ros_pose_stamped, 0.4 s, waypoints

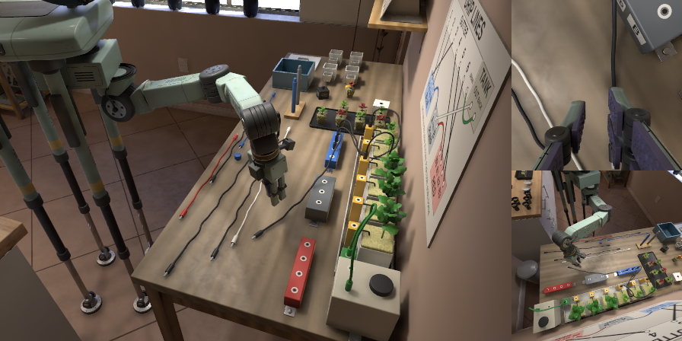R 693 -422 90, 16 12 -98, 60 -80 0, 21. Base. Camera 610 -1104 724, 4 78 -63, 100 -6 -1
pose: {position: {x: 0.6934, y: -0.4224, z: 0.0900}, orientation: {x: -0.944, y: -0.314, z: -0.095, w: 0.033}}
gripper: {position: 0.0207}
base: {forward: 0.0000, left: 0.0000, turn_left: 0.000}

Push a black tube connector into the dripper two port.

pose: {position: {x: 0.6579, y: -0.4741, z: 0.0547}, orientation: {x: -0.944, y: -0.330, z: 0.016, w: -0.007}}
base: {forward: 0.0001, left: 0.0002, turn_left: 0.000}
